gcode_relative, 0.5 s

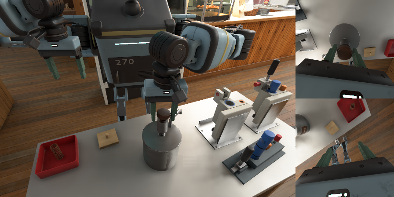R 360 -240 291, 0 1 -100, -16 -99 -1, 81. L 526 50 210, 0 0 -100, -12 -99 0, 48. Base. Camera 861 -51 538, -79 13 -60, 16 99 0

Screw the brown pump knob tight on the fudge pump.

T2 G91 G1 X0.2 Y0.0 Z3.3 A0.0 B0.0 C0.0 S59.9
